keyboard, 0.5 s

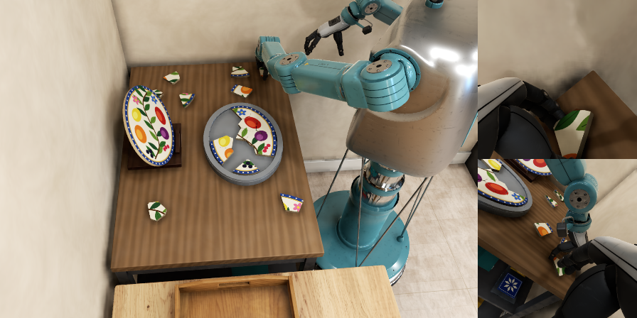R 316 954 1244, 0 100 0, -100 0 6, 96, tips 15 -12 123, 21 106 124, 4 106 125. L 109 1093 1305, 0 100 0, 19 0 -98, 50, tips 15 -12 124, 24 -78 125, 6 -76 125. Base. Camera 1107, 1 78 62, 100 -2 0

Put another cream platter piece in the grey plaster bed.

L> a15 r53 s55 i1 e2 x15
